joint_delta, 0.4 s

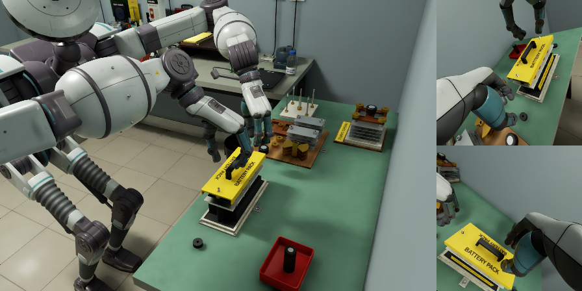R joints 144 42 -96 119 66 -79 76, 724 -56 184, 3 -2 -100, 100 7 3, 37, tips 21 29 154, 34 87 155, 9 87 155. L joints 145 60 -107 118 83 -50 24, 711 171 113, 1 0 -100, -78 62 0, 31, tips 21 -32 153, 34 -84 155, 9 -84 154. Torso joints 268. Base. Camera 1040 -680 674, -40 74 -54, 89 45 -5

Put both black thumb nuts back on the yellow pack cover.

R493638510516587628223501t500500500i500500500m500500500 L503500502501503497500501t500500500i500499500m500500500 T497 B500500500
